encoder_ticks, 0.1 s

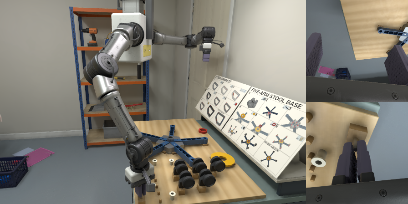R joints -6 71 -44 63 93 -38 -157, 223 -683 882, 0 0 -100, -70 -72 0, 6. L joints 83 36 -77 112 89 -100 75, 470 130 1311, 0 0 -100, 0 -100 0, 94. Torso joints 599. Base. Camera 383 -1243 1406, -19 94 -29, 98 20 1
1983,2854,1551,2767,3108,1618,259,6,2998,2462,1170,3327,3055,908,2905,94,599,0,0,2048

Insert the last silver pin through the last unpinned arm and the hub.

1981,2858,1551,2772,3109,1619,262,0,2998,2462,1170,3327,3055,908,2905,94,599,0,0,2048
